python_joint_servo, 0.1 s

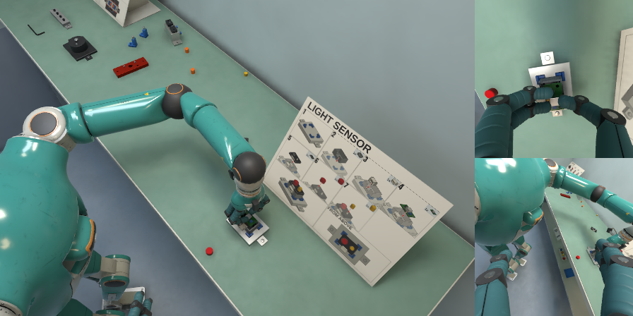R joints 45 69 32 121 143 -97 36, 299 -229 258, -15 85 -51, 85 37 37, 126, tips 0 -75 146, 12 74 147, -12 74 147. L joints 110 43 -66 80 -90 97 86, 569 71 52, 0 -1 -100, 90 44 0, 7, tips 0 14 130, 12 -9 130, -12 -11 131. Torso joints 396. Base. Camera 516 -367 956, 3 57 -82, 100 -5 0
right.servo_j([0.793, 1.211, 0.562, 2.109, 2.503, -1.696, 0.626])
right.gripper.move(0.126)
right.move_thumb(0.000, -0.075, 0.146)
right.move_index(0.012, 0.074, 0.147)
right.move_middle(-0.012, 0.074, 0.147)
left.servo_j([1.914, 0.758, -1.159, 1.393, -1.568, 1.687, 1.505])
left.gripper.move(0.007)
left.move_thumb(0.000, 0.014, 0.130)
left.move_index(0.012, -0.009, 0.130)
left.move_middle(-0.012, -0.011, 0.131)
torso.move(0.396)
base.move(0.000, 0.000, 0.000)

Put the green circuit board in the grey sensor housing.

right.servo_j([0.792, 1.210, 0.563, 2.109, 2.503, -1.695, 0.626])
left.servo_j([1.910, 0.756, -1.161, 1.393, -1.574, 1.679, 1.504])
left.gripper.move(0.006)
left.move_thumb(0.000, 0.014, 0.129)
left.move_middle(-0.012, -0.009, 0.130)
